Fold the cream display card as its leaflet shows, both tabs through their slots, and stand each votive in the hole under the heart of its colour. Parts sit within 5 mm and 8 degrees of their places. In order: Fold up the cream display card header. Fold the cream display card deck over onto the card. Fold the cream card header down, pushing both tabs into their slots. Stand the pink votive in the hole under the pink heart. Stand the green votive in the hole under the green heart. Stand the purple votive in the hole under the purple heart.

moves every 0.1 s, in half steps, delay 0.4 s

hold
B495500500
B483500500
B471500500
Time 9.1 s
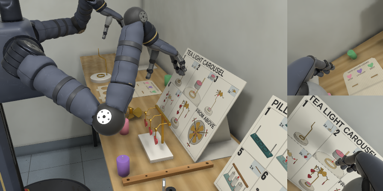C524 R515584478500600500593500538096t515488623i521606624m504606625r487607622l472604602e472596421 L466572580500600500407500462096t515512623i521394624m504394625r487393622l472396602e410567630

B469500500
B478500499
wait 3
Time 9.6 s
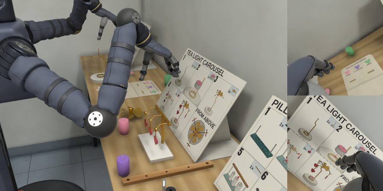C524 R508584475500600500593500538096t515488623i521606624m504606625r487607622l472604602e466596418 L458572577500600500407500462096t515512623i521394624m504394625r487393622l472396602e403567627

hold
hold
hold
hold
hold
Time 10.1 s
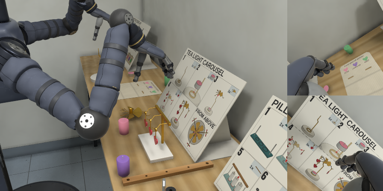C524 R505585473500600500593500537096t515488623i521606624m504606625r487607622l472604602e461596416 L455572575500600500407500463096t515512623i521394624m504394625r487393622l472396602e398567625

hold
hold
hold
Li498500500m500512501r500507501l500501501
Li496500500m500543488r500533498l502518507
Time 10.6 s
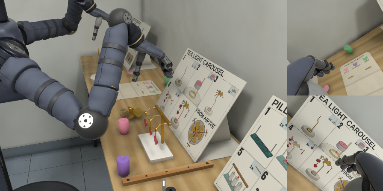C524 R504584473500600500593500537096t515488623i521606624m504606625r487607622l472604602e461596416 L454572575500600500407500463096t515512623i521394624m504394625r487393622l472396602e398567625

Li495500500m501558464r502561474l505549500
Lm502544455r502555453l507562474
Li498500500m502520466r504530452l505543454
Lm501505485r502505472
Lm500502493r500501489l501500480
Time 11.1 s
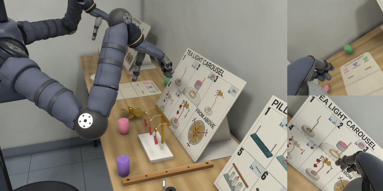C524 R504584473500600500593500537096t515488623i521606624m504606625r487607622l472604602e461596416 L454572575500600500407500463081t515512623i517394624m504437612r486430617l473418609e398567625

Lm500500495r500500495
Rt504502501i500502499 Ll501500496
Rt531521502i501510496m500507499r500502499
Rt555551491i503526485m500518496r499512496l498504498 Ll500500499
Rt554578471i505533477m500531489r497520491l494509493
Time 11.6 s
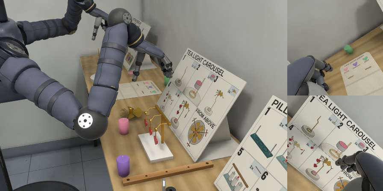C524 R504584473500600500593500537096t515488623i521606624m504606625r487607622l472604602e461596416 L454572575500600500407500463072t515512623i515394624m506457576r490460568l479461561e398567625

Rt520588454i505528477m500537480r496532480l490515487
Rt490568460i503517483m501524485r496524482l491515485
Rt480537477i501508492m501511491r498514488
Rt488512494i501503497m500504496r499501499l497503496
Rt494499505i501493506m500482513r500491508l498502498
